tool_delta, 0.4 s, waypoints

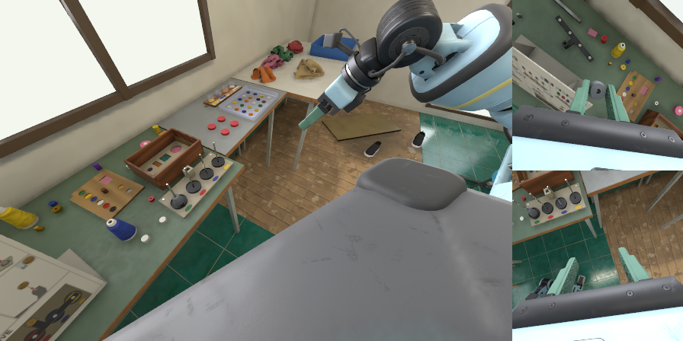R 141 245 382, -39 87 30, 58 -2 81, 67. L -577 238 134, -50 87 3, 5 -1 100, 28. Base. Head -30 50. Camera 1366, 0 77 64, 100 0 0

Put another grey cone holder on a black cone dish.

R500500500 L410609449489500518473 B500500500
